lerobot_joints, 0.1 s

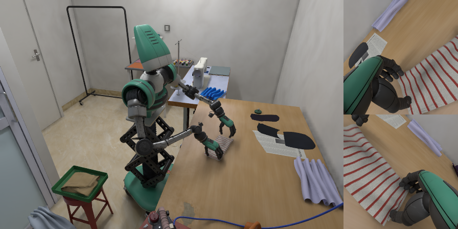R joints 27 38 -44 112 15 -68 46, 496 -130 818, 7 1 -100, 99 10 7, 59, tips 15 16 124, 21 90 125, 4 91 126, -12 88 121, -27 88 109. L joints 45 31 -52 99 28 -68 36, 549 73 852, 3 -2 -100, -96 26 -3, 48, tips 15 -15 124, 21 -78 125, 4 -79 125, -13 -79 122, -28 -81 109. Torso joints 274. Base. Camera 616 -1192 1731, -30 81 -51, 94 34 -1
{"right_j1.pos": 27.0, "right_j2.pos": 38.4, "right_j3.pos": -43.6, "right_j4.pos": 111.8, "right_j5.pos": 14.6, "right_j6.pos": -68.3, "right_j7.pos": 45.8, "right_grip.pos": 62, "right_thumb_x.pos": 15.1, "right_thumb_y.pos": 16.3, "right_thumb_z.pos": 124.4, "right_index_x.pos": 20.9, "right_index_y.pos": 90.4, "right_index_z.pos": 125.5, "right_middle_x.pos": 4.1, "right_middle_y.pos": 90.6, "right_middle_z.pos": 125.7, "right_ring_x.pos": -12.4, "right_ring_y.pos": 88.2, "right_ring_z.pos": 121.5, "right_little_x.pos": -27.2, "right_little_y.pos": 88.5, "right_little_z.pos": 109.2, "left_j1.pos": 44.8, "left_j2.pos": 30.9, "left_j3.pos": -51.9, "left_j4.pos": 98.8, "left_j5.pos": 27.6, "left_j6.pos": -68.1, "left_j7.pos": 36.5, "left_grip.pos": 50, "left_thumb_x.pos": 14.7, "left_thumb_y.pos": -15.2, "left_thumb_z.pos": 123.8, "left_index_x.pos": 21.3, "left_index_y.pos": -78.3, "left_index_z.pos": 125.0, "left_middle_x.pos": 4.1, "left_middle_y.pos": -78.9, "left_middle_z.pos": 125.1, "left_ring_x.pos": -12.8, "left_ring_y.pos": -78.9, "left_ring_z.pos": 121.5, "left_little_x.pos": -27.7, "left_little_y.pos": -81.2, "left_little_z.pos": 109.1, "t1.pos": 274.1, "forward.pos": 0.0, "left.pos": 0.0, "turn_left.pos": 0.0}

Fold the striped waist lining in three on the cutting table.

{"right_j1.pos": 27.1, "right_j2.pos": 38.4, "right_j3.pos": -43.5, "right_j4.pos": 112.1, "right_j5.pos": 14.7, "right_j6.pos": -68.5, "right_j7.pos": 45.8, "right_grip.pos": 61, "right_thumb_x.pos": 14.9, "right_thumb_y.pos": 17.2, "right_thumb_z.pos": 124.5, "right_index_x.pos": 20.8, "right_index_y.pos": 90.6, "right_index_z.pos": 125.5, "right_middle_x.pos": 4.1, "right_middle_y.pos": 90.9, "right_middle_z.pos": 125.7, "right_ring_x.pos": -12.3, "right_ring_y.pos": 88.3, "right_ring_z.pos": 121.4, "right_little_x.pos": -27.4, "right_little_y.pos": 90.7, "right_little_z.pos": 109.2, "left_j1.pos": 44.8, "left_j2.pos": 30.8, "left_j3.pos": -51.9, "left_j4.pos": 98.8, "left_j5.pos": 27.6, "left_j6.pos": -68.1, "left_j7.pos": 36.4, "left_grip.pos": 50, "left_thumb_x.pos": 14.8, "left_thumb_y.pos": -15.1, "left_thumb_z.pos": 123.9, "left_index_x.pos": 21.2, "left_index_y.pos": -78.4, "left_index_z.pos": 125.0, "left_middle_x.pos": 4.2, "left_middle_y.pos": -78.9, "left_middle_z.pos": 125.1, "left_ring_x.pos": -12.8, "left_ring_y.pos": -79.0, "left_ring_z.pos": 121.5, "left_little_x.pos": -27.8, "left_little_y.pos": -80.9, "left_little_z.pos": 109.1, "t1.pos": 274.1, "forward.pos": -0.2, "left.pos": 0.0, "turn_left.pos": 0.0}
